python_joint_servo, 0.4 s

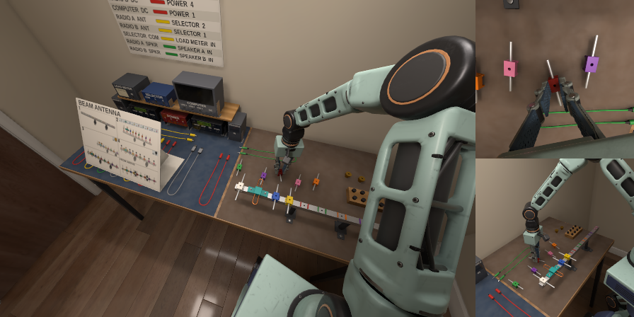R joints -14 44 24 101 -26 40 20, 463 263 34, 1 0 -100, -52 85 -1, 19. Torso joints 346. Head 33 52. Camera -17 176 676, 52 34 -78, 55 -84 0
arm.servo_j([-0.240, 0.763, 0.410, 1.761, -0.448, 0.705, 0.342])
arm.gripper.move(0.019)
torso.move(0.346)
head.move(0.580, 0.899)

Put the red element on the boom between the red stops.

arm.servo_j([-0.223, 0.713, 0.430, 1.778, -0.426, 0.738, 0.327])
arm.gripper.move(0.011)
head.move(0.577, 0.899)
